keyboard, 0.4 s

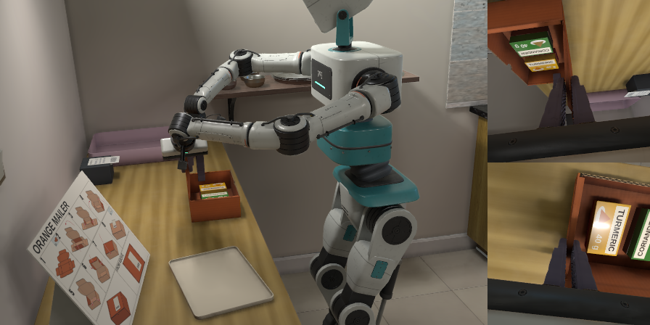R -183 695 1783, 0 100 0, 15 0 -99, 9. L -206 586 1588, -8 71 70, -99 3 -15, 11. Base. Camera 1554, -2 34 94, 100 5 0

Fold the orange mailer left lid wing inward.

R> f1 z21 L> x5
